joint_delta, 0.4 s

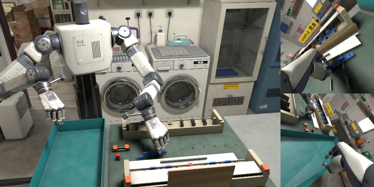R joints 21 56 -19 135 45 -82 23, 466 -254 166, 12 -12 -99, 92 39 6, 4, tips 15 33 124, 16 60 126, 6 44 74, -10 40 66, -22 39 60. L joints 42 17 -46 81 7 -67 35, 689 113 39, 19 14 -97, -98 12 -17, 8, tips 15 -31 124, 15 -63 126, 7 -43 74, -10 -40 66, -22 -39 59. Torso joints 778. Camera 1311 -283 717, -79 39 -47, 45 89 -1

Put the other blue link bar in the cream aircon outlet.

R500500500500500500500499t500499500i500500500m500500500r500500499l501500500 L500500500500500500500492t500493500i501510500m500500500r500500500l501500499
